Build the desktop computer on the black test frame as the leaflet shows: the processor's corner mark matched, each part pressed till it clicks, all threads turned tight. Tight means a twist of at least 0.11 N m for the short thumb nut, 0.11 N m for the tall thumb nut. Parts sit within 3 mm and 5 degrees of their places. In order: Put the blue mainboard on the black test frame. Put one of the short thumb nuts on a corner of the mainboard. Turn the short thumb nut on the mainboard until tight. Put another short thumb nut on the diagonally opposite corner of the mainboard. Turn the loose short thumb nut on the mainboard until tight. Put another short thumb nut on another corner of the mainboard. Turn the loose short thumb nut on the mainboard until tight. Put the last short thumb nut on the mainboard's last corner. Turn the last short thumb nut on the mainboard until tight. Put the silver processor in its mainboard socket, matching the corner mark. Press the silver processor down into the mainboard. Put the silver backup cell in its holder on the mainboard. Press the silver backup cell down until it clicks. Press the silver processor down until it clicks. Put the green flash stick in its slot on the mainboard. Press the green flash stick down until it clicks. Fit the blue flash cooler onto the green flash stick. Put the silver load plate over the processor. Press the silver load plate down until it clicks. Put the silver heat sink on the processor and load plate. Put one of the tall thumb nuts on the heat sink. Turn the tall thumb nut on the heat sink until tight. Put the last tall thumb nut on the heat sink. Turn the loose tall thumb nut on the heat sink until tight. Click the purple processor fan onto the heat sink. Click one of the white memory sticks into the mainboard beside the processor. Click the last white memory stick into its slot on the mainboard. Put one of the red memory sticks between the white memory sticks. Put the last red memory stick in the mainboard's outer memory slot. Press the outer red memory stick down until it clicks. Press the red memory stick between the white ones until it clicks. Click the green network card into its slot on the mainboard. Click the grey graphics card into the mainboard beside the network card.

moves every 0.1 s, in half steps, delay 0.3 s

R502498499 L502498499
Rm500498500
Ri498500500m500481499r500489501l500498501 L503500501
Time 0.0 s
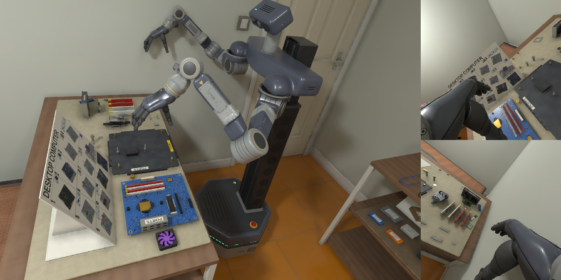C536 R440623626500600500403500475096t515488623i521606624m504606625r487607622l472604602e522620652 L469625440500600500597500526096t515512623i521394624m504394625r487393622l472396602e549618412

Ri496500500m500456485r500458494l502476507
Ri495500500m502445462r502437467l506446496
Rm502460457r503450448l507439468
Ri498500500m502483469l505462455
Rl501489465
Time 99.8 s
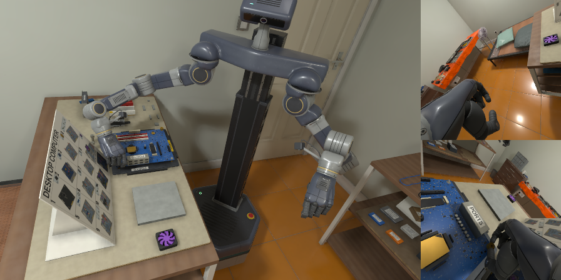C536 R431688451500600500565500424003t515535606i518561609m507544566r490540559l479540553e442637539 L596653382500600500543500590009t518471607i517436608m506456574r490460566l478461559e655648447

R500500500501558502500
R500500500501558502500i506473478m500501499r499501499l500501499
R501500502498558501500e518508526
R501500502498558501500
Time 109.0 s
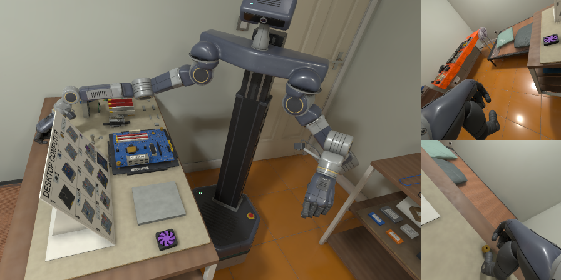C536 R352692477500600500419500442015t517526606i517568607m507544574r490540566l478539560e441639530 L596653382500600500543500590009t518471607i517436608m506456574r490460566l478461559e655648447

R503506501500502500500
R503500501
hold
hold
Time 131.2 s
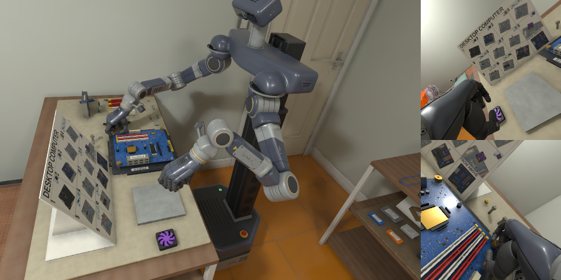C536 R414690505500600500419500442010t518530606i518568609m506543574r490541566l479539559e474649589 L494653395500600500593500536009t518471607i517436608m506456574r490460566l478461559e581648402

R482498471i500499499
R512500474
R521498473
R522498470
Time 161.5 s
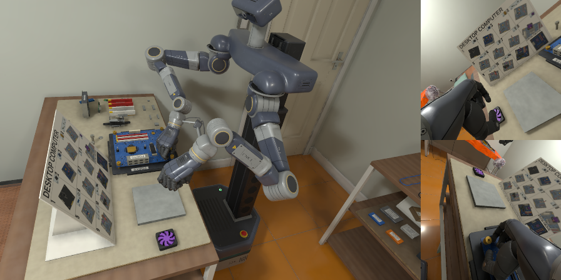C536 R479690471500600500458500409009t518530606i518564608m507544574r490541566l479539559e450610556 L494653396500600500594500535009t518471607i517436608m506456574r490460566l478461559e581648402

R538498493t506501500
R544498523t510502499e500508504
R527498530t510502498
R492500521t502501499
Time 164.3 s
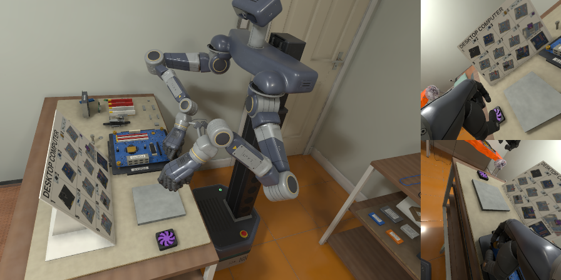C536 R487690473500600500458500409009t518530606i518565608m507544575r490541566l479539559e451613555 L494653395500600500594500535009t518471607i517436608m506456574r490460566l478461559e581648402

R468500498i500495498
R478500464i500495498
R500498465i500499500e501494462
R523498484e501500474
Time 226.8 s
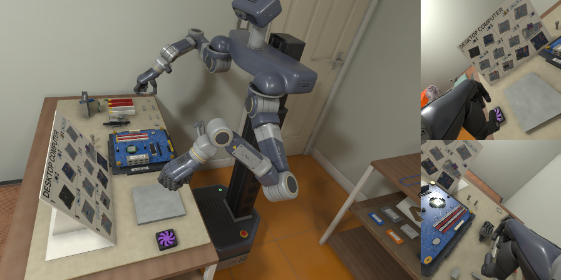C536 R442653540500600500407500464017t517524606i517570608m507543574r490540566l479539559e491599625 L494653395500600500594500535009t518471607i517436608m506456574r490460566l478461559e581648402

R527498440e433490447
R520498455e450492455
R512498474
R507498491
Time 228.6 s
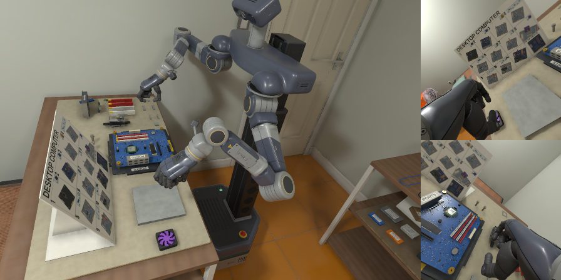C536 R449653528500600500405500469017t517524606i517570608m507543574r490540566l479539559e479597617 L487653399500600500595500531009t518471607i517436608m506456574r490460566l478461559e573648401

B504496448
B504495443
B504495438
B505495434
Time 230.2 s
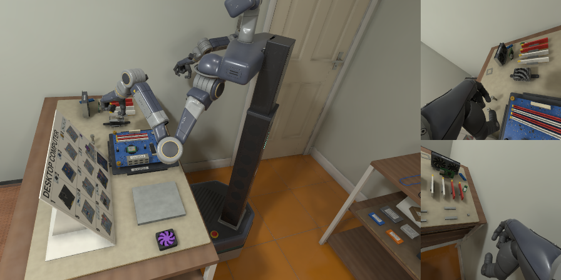C536 R486653617500600500412501548017t517524606i517570608m507543574r490540566l479539559e574597656 L417653501500600500587500451009t518471607i517436608m506456574r490460566l478461559e476648441

B505494426
B505495430
B505495434
B504495438
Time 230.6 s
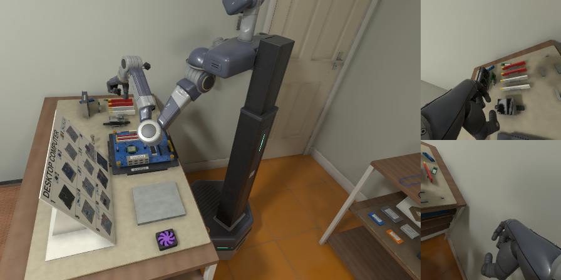C536 R509653635500600500427501568017t517524606i517570608m507543574r490540566l479539559e604597651 L415653538500600500573500432009t518471607i517436608m506456574r490460566l478461559e458648466

B504495443
B504496449
B503497454
B503497460
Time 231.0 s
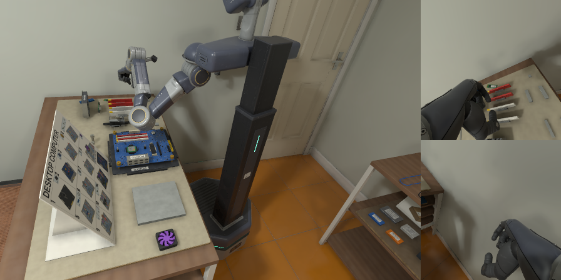C536 R532653644500600500442501581017t517524606i517570608m507543574r490540566l479539559e626597642 L420653569500600500558500418009t518471607i517436608m506456574r490460566l478461559e447648489

B503497466
B502498473
B501499480
B501499487
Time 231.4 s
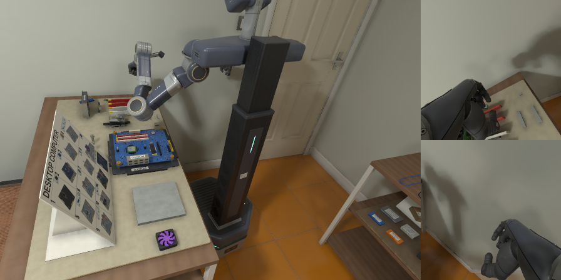C536 R548653648500600500453500588017t517524606i517570608m507543574r490540566l479539559e640597634 L426653588500600500546500411009t518471607i517436608m506456574r490460566l478461559e443648504

R501498497 B500499494
hold
hold
hold
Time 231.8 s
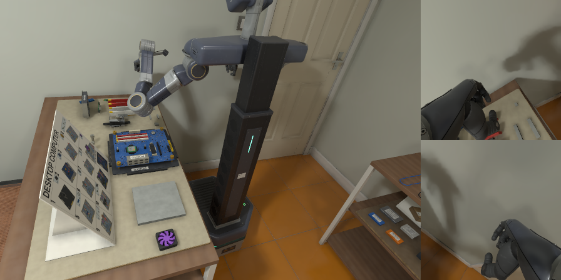C536 R554653649500600500458500591017t517524606i517570608m507543574r490540566l479539559e645597630 L430653596500600500541500409009t518471607i517436608m506456574r490460566l478461559e442648510

hold
L487506498500504500500
L467516496500510500500
L440532494500520500500
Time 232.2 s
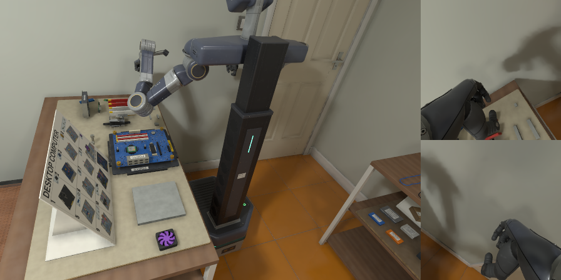C536 R554653649500600500458500591017t517524606i517570608m507543574r490540566l479539559e645597630 L430653596500600500541500409009t518471607i517436608m506456574r490460566l478461559e442648510

L416546492501528497500
L402554492501534497500
L394556491502536499500
L393556492502536499500
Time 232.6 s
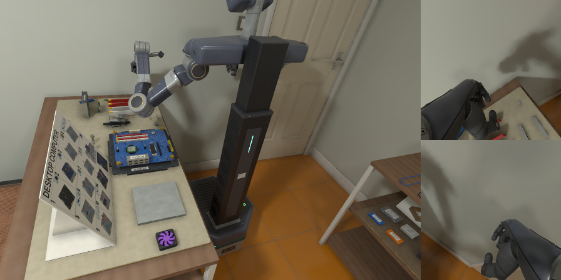C536 R554653649500600500458500591017t517524606i517570608m507543574r490540566l479539559e645597630 L420658596500600500531500405009t518471607i517436608m506456574r490460566l478461559e444649508

L394558491500534500500e463466536
L404556492500532500500e461460544
L415552490500528500500e463464559
L433556494500522500500e477480567
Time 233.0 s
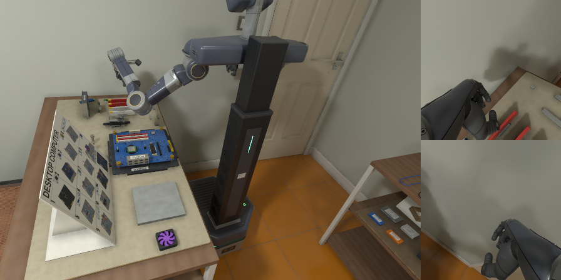C536 R554653649500600500458500591017t517524606i517570608m507543574r490540566l479539559e645597630 L397671595503600500504500400009t518471607i517436608m506456574r490460566l478461559e438644514

L457564495500514500500
L479558496499508503500
L492536495
L501518497
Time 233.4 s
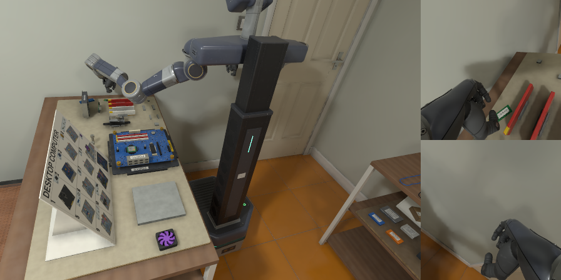C536 R554653649500600500458500591017t517524606i517570608m507543574r490540566l479539559e645597630 L380684594505600500485500401009t518471607i517436608m506456574r490460566l478461559e433639527

hold
L502500499500500500500
hold
hold
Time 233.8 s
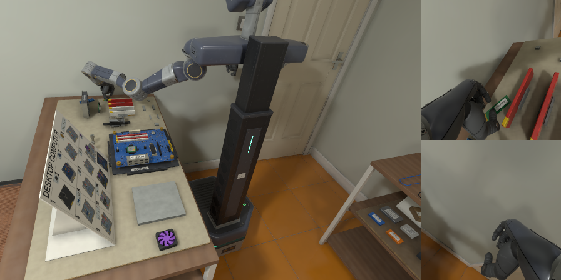C536 R554653649500600500458500591017t517524606i517570608m507543574r490540566l479539559e645597630 L378691594503600499483500401009t518471607i517436608m506456574r490460566l478461559e433640529

hold
hold
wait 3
L504496500
hold
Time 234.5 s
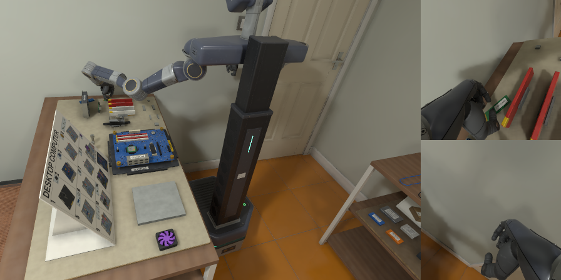C536 R554653649500600500458500591017t517524606i517570608m507543574r490540566l479539559e645597630 L378691594504600499483500401009t518471607i517436608m506456574r490460566l478461559e433639529

L502498499
hold
Li500499500
Lt499506501i499494500
hold
Lt499505500
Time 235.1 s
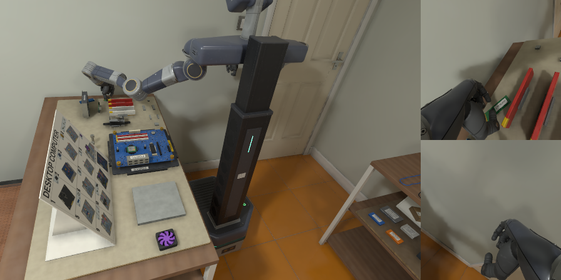C536 R554653649500600500458500591017t517524606i517570608m507543574r490540566l479539559e645597630 L378691594504600499483500401009t518471607i517435608m506456574r490460566l478461559e433640529

Lt500502499
hold
Li500500499
hold
hold
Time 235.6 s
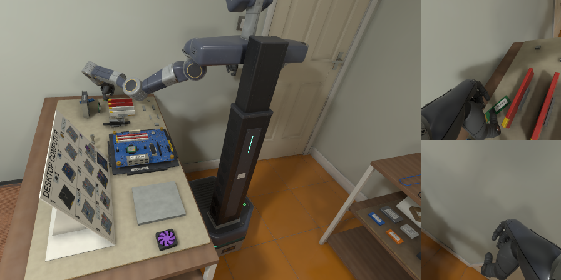C536 R554653649500600500458500591017t517524606i517570608m507543574r490540566l479539559e645597630 L378691594504600499483500401018t517477606i517430607m506456574r490460566l478461559e433640529

hold
L503502501
L503508501500502500500
L503520501
L503526501
L503522501
L502514499
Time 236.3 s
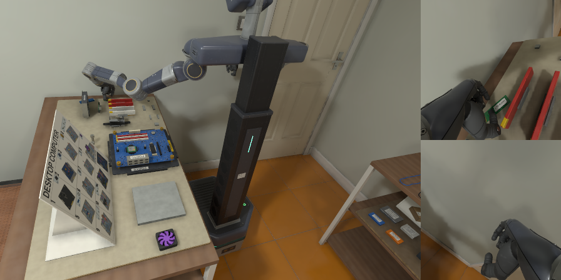C536 R554653649500600500458500591017t517524606i517570608m507543574r490540566l479539559e645597630 L378694594504600499482500402018t517477606i517430607m506456574r490460566l478461559e433640530

hold
hold
hold
Li500500501
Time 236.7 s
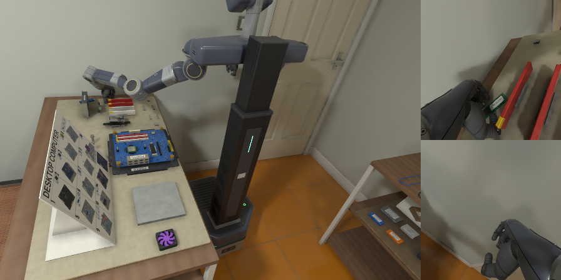C536 R554653649500600500458500591017t517524606i517570608m507543574r490540566l479539559e645597630 L378697594504600499482500402019t517477606i517430607m506456574r490460566l478461559e433641531

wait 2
Lt500495500i500504501
hold
Li500505500
Li501505500
Lt500499500i500505500
Lt500498500i500505500
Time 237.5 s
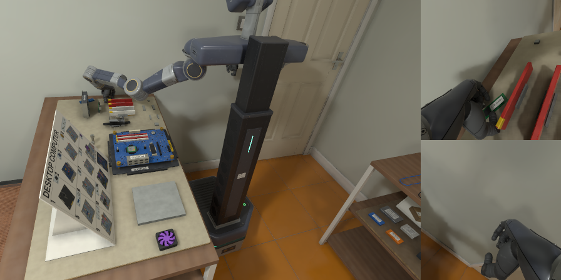C536 R554653649500600500458500591017t517524606i517570608m507543574r490540566l479539559e645597630 L378697595504600499482500402013t517472606i517433608m506456574r490460566l478461559e433641531

Lt500497500i500505500
Lt501497500i501505500
Lt500499499i500502499m500500499
Lt501497498i501503498m500500497r500500497l501499498
L501498497
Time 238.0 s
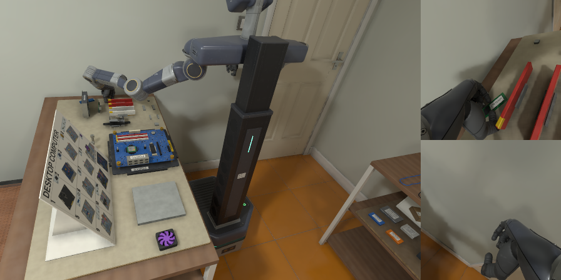C536 R554653649500600500458500591017t517524606i517570608m507543574r490540566l479539559e645597630 L378697594504600499482500402009t517471607i518438608m506456574r490460566l478461559e433641531

L502488499t501496498i501505498m500500497r500500497l501499497
L502472499m500500497r500500497
L502456499t500497498m500500497r500500497l500500498
L502454499m500500497r500500497l500500498
L502462499
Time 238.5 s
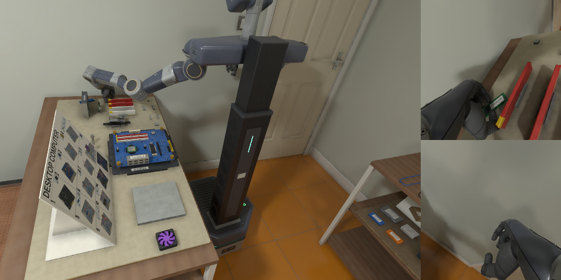C536 R554653649500600500458501591017t517524606i517570608m507543574r490540566l479539559e645597630 L378696594504600499482500402008t518470606i518437608m507456571r490460563l479460557e433640530

L502476499m500500497r500499498l500499498
hold
hold
L503498501m500499499r500499499l500500499
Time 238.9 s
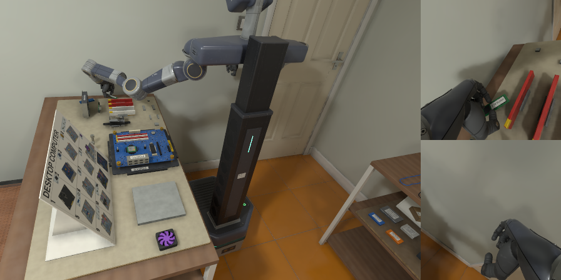C536 R554653649500600500458500591017t517524606i517570608m507543574r490540566l479539559e645597630 L378687594504600499482500402008t518470606i518437608m507456567r490460560l479460554e432639529

hold
hold
hold
hold
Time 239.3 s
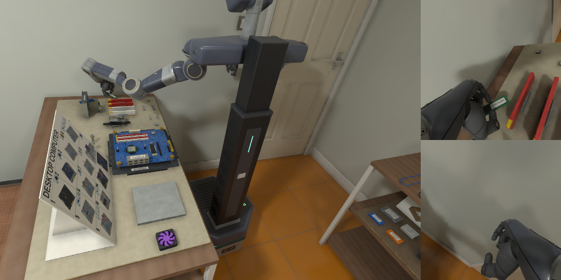C536 R554653649500600500458500591017t517524606i517570608m507543574r490540566l479539559e645597630 L378687594504600499482500402008t518470606i518437608m507455565r490459558l478459553e432639529

L515494502
L532490506
L556482511501500502500e519526465
L579474515
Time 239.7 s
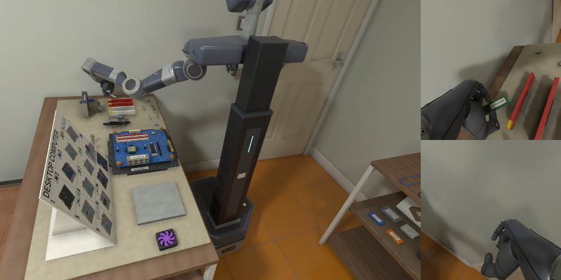C536 R554653649500600500458500591017t517524606i517570608m507543574r490540566l479539559e645597630 L378687594504600499482500402008t518470606i518437608m507455565r490459558l478459552e433639528

L595468522501500502500
L602466525
L603466524
L603466524501500502500e522524487
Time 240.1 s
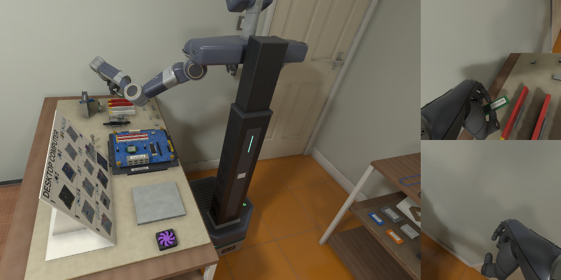C536 R554653649500600500458500591017t517524606i517570608m507543574r490540566l479539559e645597630 L392682597503600500482500402008t518470606i518437608m507455565r490459558l478459552e438647520

L603466524e517518490
L602468523t499497499r499499499
L597468521500502500500
L587472520
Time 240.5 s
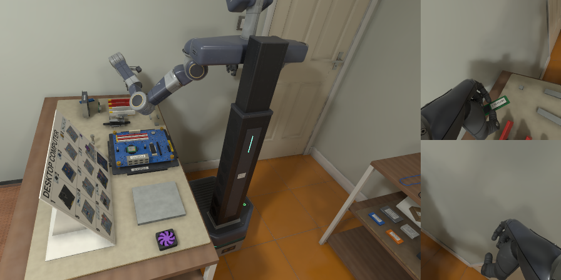C536 R554653649500600499458501591017t517524606i517570608m507543574r490540566l479539559e645597630 L414675603501600500483500402008t518470606i518437608m507455565r490459558l478459552e444653517

L565480515500500500500
L540486509
L518492503500500500500
L504498500
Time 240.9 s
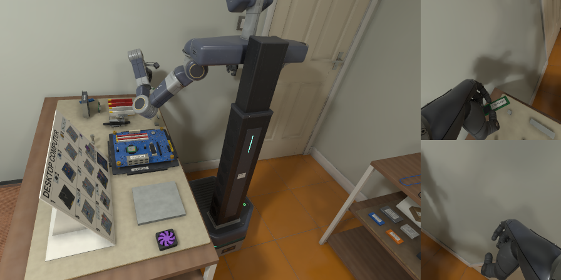C536 R554653649500600500458500591017t517524606i517570608m507543574r490540566l479539559e645597630 L434669607500600500482500402009t518470607i518438608m507455565r490458557l478459552e446656519

hold
hold
hold
hold
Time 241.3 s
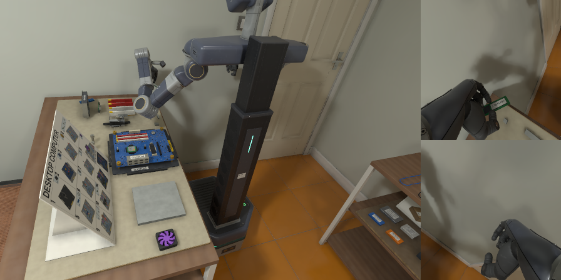C536 R554653649500600500458500591017t517524606i517570608m507543574r490540566l479539559e645597630 L438668608500600500482500402009t517470607i518438608m507455565r490458557l478459552e446656519

hold
B500500501
B500500505
B500500512
B500500519
B499501525
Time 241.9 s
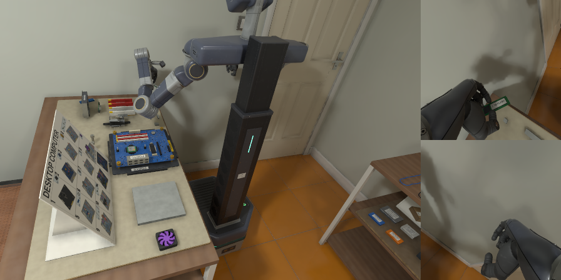C536 R554653649500600500458500591017t517524606i517570608m507543574r490540566l479539559e644597631 L437668607500600500483500402009t517470607i518438608m507455565r490458557l478459552e446656519

B499501530
B499501535
B500500541
B499501547
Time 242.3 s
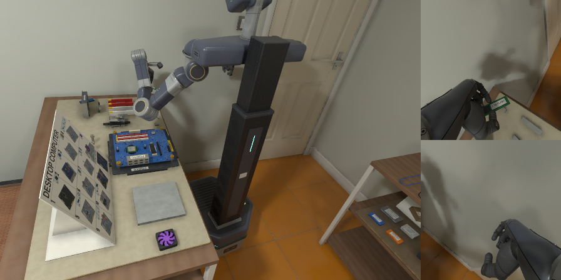C536 R545653649500600500451501587017t517524606i517570608m507543574r490540566l479539559e637597637 L432668598500600500490500401009t517470607i518438608m507455565r490458557l478459552e448656510

B499501552
B499501557
B499501561
B499501565
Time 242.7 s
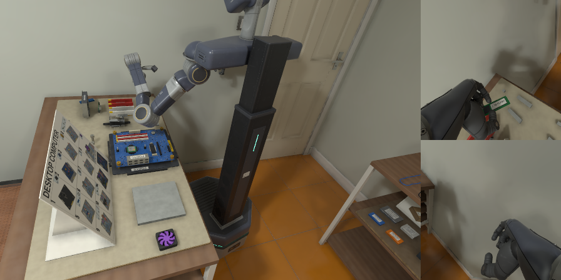C536 R529653646500600499439501579017t517524606i517570608m507543574r490540566l479539559e621597647 L424668580500600500504500400009t517470607i518438608m507455565r490458557l478459552e452656495

B499501569
B499501572
B498501575
B498501578
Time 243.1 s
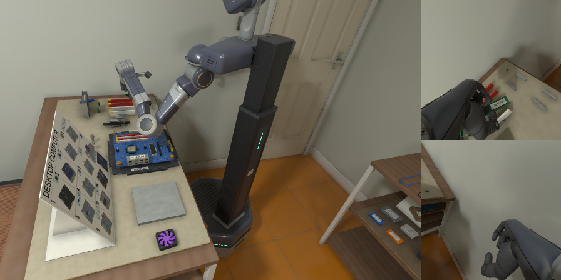C536 R507653638500600500425501566017t517524606i517570608m507543574r490540566l479539559e598597657 L418668552500600500524500403009t517470607i518438608m507455565r490458557l478459552e462656475

B499502580
B499502581
B498501582
B498501583
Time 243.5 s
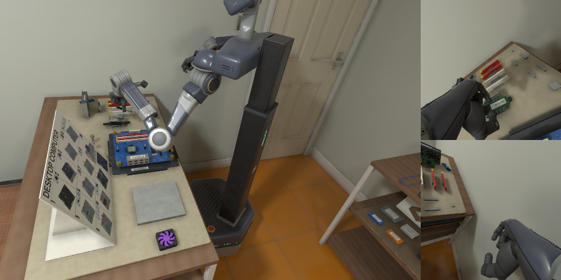C536 R484653623500600500411500546017t517524606i517570608m507543574r490540566l479539559e567597663 L417668519500600500546500411009t517470607i518438608m507455565r490458557l478459552e479656454

B499501584
B499502584
B498502583
B498501581
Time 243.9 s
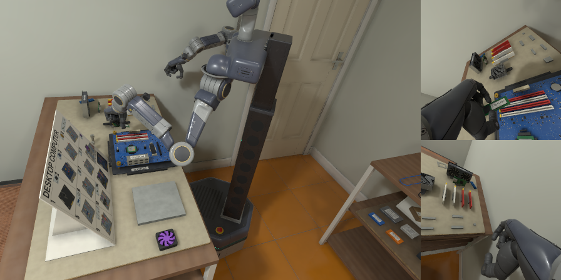C536 R464653601500600500402501522017t517524606i517570608m507543574r490540566l479539559e534597661 L426668483500600500567500426009t517470607i518438608m507455565r490458557l478459552e502656436

B499501580
B499501578
B499501576
B498501573
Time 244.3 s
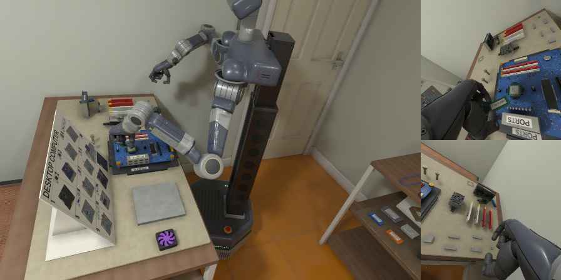C536 R450653575501600500400501497017t517524606i517570608m507543574r490540566l479539559e503597651 L443668451500600500584500445009t517470607i518438608m507455565r490458557l478459552e528656425

B499502569
B499502565
B499501562
B499501558
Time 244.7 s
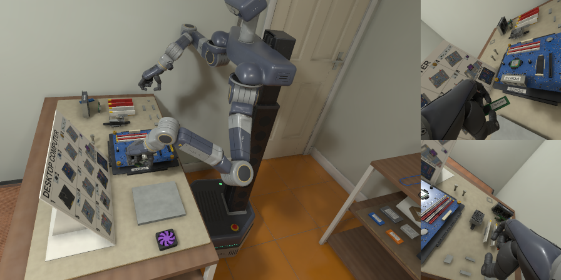C536 R443653550501600500403501474017t517524606i517570608m507543574r490540566l479539559e478597635 L464668428500600500594500466009t517470607i518438608m507455565r490458557l478459552e553656421

B499501552
B499501547
B499500542
B499500537
